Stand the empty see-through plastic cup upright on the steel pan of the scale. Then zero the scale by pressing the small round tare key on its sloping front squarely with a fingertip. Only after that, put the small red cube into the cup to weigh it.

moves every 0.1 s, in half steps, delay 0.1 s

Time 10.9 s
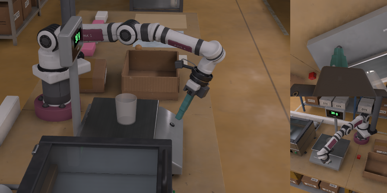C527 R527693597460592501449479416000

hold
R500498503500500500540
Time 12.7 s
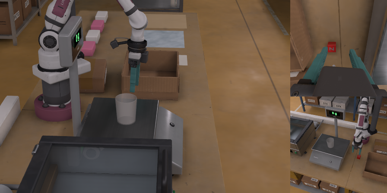C527 R489693651495600498480498402052

R473550528
R486540515
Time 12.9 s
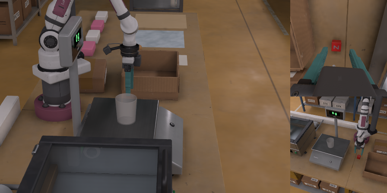C527 R486699655500600499485499401052

R495524506
hold
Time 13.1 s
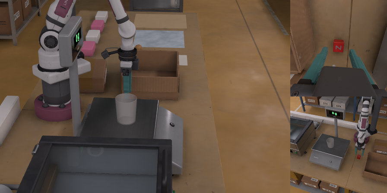C527 R485702656500600500485500401052

hold
hold
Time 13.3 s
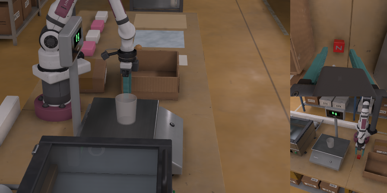C527 R484703656500600500485500401052

R500516500
R500532500
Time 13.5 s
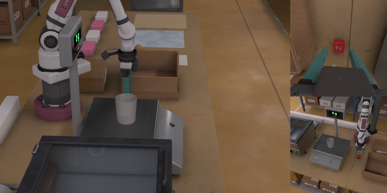C527 R484703656500600500485500401052

R500532500
R500526500
